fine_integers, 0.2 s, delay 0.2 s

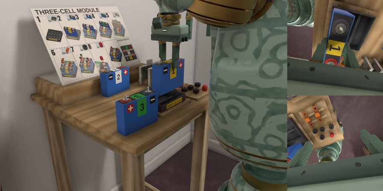R 370 -245 218, 1 0 -100, -17 -98 0, 110. L 332 8 155, -1 0 -100, 100 0 -1, 36. Base. Camera -107 615 336, 63 -69 -36, -74 -67 -2
36954,-24517,21847,31275,-2745,122,11000,33234,815,15500,-22223,-22155,82,3583,0,0,0

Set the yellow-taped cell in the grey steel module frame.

36952,-24472,21850,31276,-2744,122,11000,32926,832,13509,-22243,-22117,68,2556,2,-3,-2
